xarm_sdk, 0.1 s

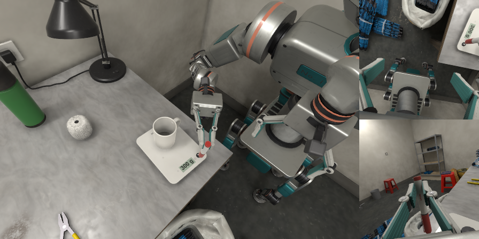R 580 -162 165, 77 64 4, 64 -77 0, 16. L 495 5 219, 0 0 -100, 0 -100 0, 144. Camera 865 -44 670, -46 -36 -81, -70 71 7
right.set_servo_cartesian([580.2, -161.8, 164.6, -3.5, -87.8, -136.5])
right.set_gripper_position(92)
left.set_servo_cartesian([495.3, 5.3, 219.2, 179.8, 0.0, -0.1])
left.set_gripper_position(850)

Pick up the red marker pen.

right.set_servo_cartesian([569.0, -173.3, 145.6, -3.2, -87.9, -137.1])
right.set_gripper_position(1)
left.set_servo_cartesian([495.5, 5.1, 218.5, 179.9, 0.0, -0.1])
